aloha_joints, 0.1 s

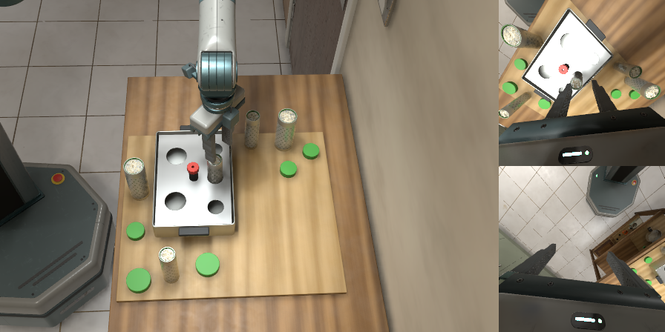R joints 111 58 -89 129 -70 98 -108, 441 -280 322, 0 0 -100, 0 100 0, 128. L joints 97 62 -100 105 -89 85 -128, 574 406 170, 1 0 -100, -17 98 0, 50. Torso joints 741. Base. Camera 1124 -74 1252, -37 39 -85, 68 73 4
[1.690, 1.091, -1.747, 1.826, -1.547, 1.482, -2.236, 0.39, 1.929, 1.019, -1.545, 2.253, -1.215, 1.705, -1.880, 1.00, 0.741, 0.000, 0.000, 0.000]

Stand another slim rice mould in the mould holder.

[1.720, 1.181, -1.747, 1.799, -1.536, 1.513, -2.353, 0.41, 1.928, 1.019, -1.546, 2.255, -1.217, 1.704, -1.880, 1.00, 0.741, 0.000, 0.000, 0.000]
